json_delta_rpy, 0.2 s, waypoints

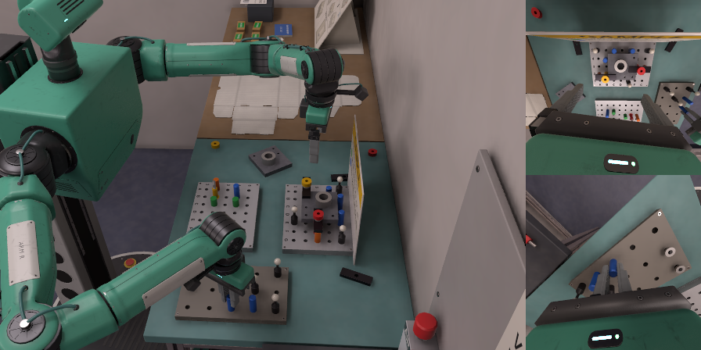R 523 -292 916, 0 0 -100, -94 34 0, 14. L 651 67 1098, 0 0 -100, 0 -100 0, 110. Camera 790 -939 1886, -20 72 -66, 97 24 -3

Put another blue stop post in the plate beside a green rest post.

{"right": {"position": {"x": -0.8, "y": 11.5, "z": 19.8}, "rotation": {"roll": 0.1, "pitch": 0.0, "yaw": -0.1}, "grip": 0.00}, "left": {"position": {"x": 0.6, "y": 1.1, "z": 0.1}, "rotation": {"roll": 0.0, "pitch": -0.1, "yaw": 0.0}}}
